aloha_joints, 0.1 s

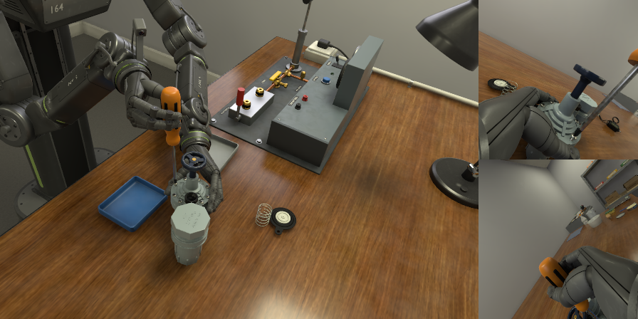R joints 16 8 -18 123 -45 -70 125, 575 -219 247, 99 14 -10, 14 -99 1, 12, tips 13 28 103, 20 52 105, 5 53 105, -9 36 47, -18 35 43. L joints 50 -3 -70 57 -1 -12 126, 601 -223 70, 8 -95 -31, -100 -8 -1, 71, tips 13 1 104, 18 -87 105, 3 -78 106, -11 -77 103, -23 -77 90. Torso joints 638. Camera 840 -581 566, -29 69 -67, 87 49 12
[0.866, -0.057, -1.222, 0.999, -0.022, -0.205, 2.203, 0.88, 0.013, 0.001, 0.104, 0.018, -0.087, 0.105, 0.003, -0.078, 0.106, -0.011, -0.077, 0.103, -0.023, -0.077, 0.090, 0.275, 0.135, -0.306, 2.147, -0.789, -1.219, 2.186, 0.14, 0.013, 0.028, 0.103, 0.020, 0.052, 0.105, 0.005, 0.053, 0.105, -0.009, 0.036, 0.047, -0.018, 0.035, 0.043, 0.638]

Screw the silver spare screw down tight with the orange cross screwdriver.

[0.871, -0.054, -1.230, 1.000, -0.010, -0.209, 2.207, 0.69, 0.014, -0.019, 0.105, 0.016, -0.078, 0.107, 0.003, -0.065, 0.104, -0.010, -0.076, 0.103, -0.023, -0.077, 0.090, 0.279, 0.134, -0.308, 2.144, -0.792, -1.216, 2.188, 0.16, 0.013, 0.027, 0.103, 0.020, 0.053, 0.105, 0.006, 0.054, 0.105, -0.009, 0.035, 0.048, -0.018, 0.035, 0.043, 0.638]
